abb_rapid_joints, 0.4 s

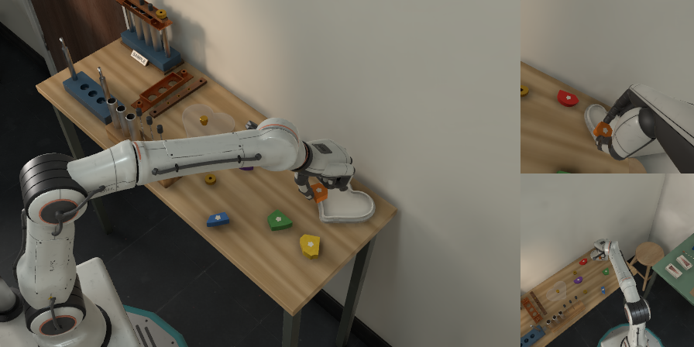R joints 8 10 94 -2 45 -30, 701 -44 879, 2 -3 -100, 100 8 2, 17, tips 22 39 176, 22 91 178, 9 64 89, -14 61 79, -31 59 73. Torso joints 263. Base. Camera 180 -701 1968, 30 55 -78, 87 -49 -1
MoveAbsJ [7.8,9.8,93.6,-2.0,45.5,-30.1], vmax, fine, tool0;
g_MoveTo 16.7;
Set_thumb [21.6,39.4,176.5];
Set_index [22.0,90.9,178.2];
Set_middle [9.1,64.1,89.0];
Set_ring [-14.4,60.9,79.4];
Set_little [-31.1,59.4,72.6];
Set_torso [263.4];
Set_base [0.0,0.0,0.0];

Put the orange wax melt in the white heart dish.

MoveAbsJ [14.5,18.0,83.5,15.7,61.4,-73.8], vmax, fine, tool0;
g_MoveTo 1.5;
Set_thumb [22.4,48.1,174.8];
Set_index [22.7,83.6,176.4];
Set_middle [9.1,64.2,88.7];
Set_ring [-14.8,61.6,78.9];
Set_little [-30.3,58.8,73.2];
Set_base [-0.2,0.2,0.0];
